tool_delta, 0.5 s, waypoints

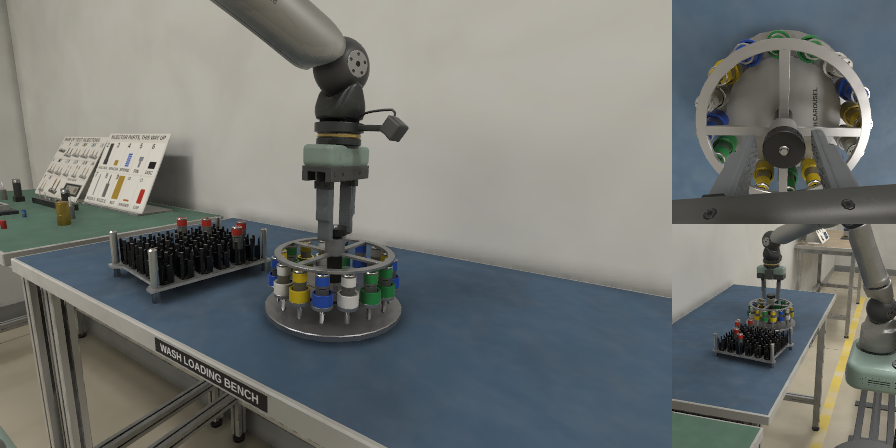R 3 115 508, 0 100 0, -51 0 -86, 48. Camera 243, 1 21 98, 100 -3 0

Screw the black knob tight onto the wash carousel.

R500500481500500501525
